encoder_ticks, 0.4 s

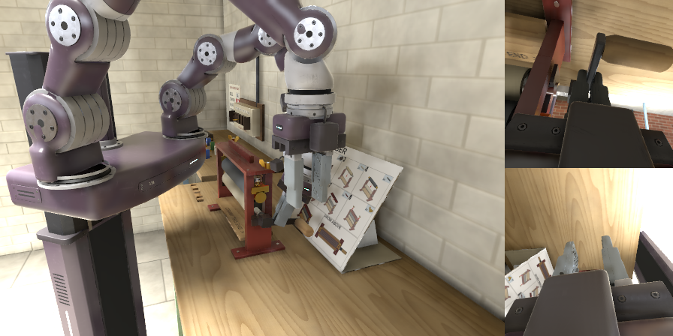R joints -4 27 3 98 0 51 50, 481 -156 313, 2 0 -100, -72 -70 -1, 34. L joints -2 44 21 98 25 42 18, 368 117 121, -35 -28 -89, 63 -78 0, 7. Torso joints 793. Base. Camera 555 -605 499, -32 90 -30, 94 34 -1
1997,2357,2079,3167,2048,2626,2621,34,2030,2544,2282,3162,2338,2523,2250,7,793,0,0,2048

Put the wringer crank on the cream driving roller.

1997,2357,2079,3167,2048,2626,2621,34,2047,2530,2291,3180,2334,2513,2235,0,793,0,0,2048
